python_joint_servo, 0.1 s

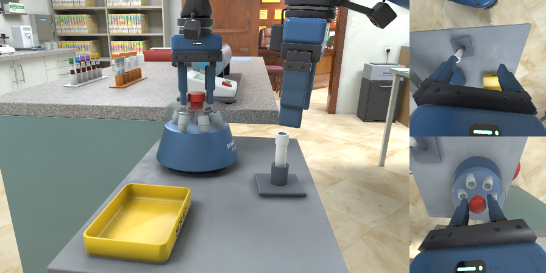R joints -26 42 49 0 -91 86, 609 43 140, 0 -1 -100, 86 51 0, 43. L joints -10 -5 121 0 -113 10, 399 160 162, 6 -1 -100, 0 100 -1, 94. Torso joints 816. Base. Camera 345 634 271, 37 -88 -31, -92 -38 0
right.servo_j([-0.458, 0.735, 0.849, -0.006, -1.585, 1.495])
right.gripper.move(0.043)
left.servo_j([-0.170, -0.079, 2.113, 0.003, -1.969, 0.171])
left.gripper.move(0.094)
torso.move(0.816)
base.move(0.000, 0.000, 0.000)

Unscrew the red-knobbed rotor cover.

right.servo_j([-0.456, 0.734, 0.852, -0.003, -1.584, 1.947])
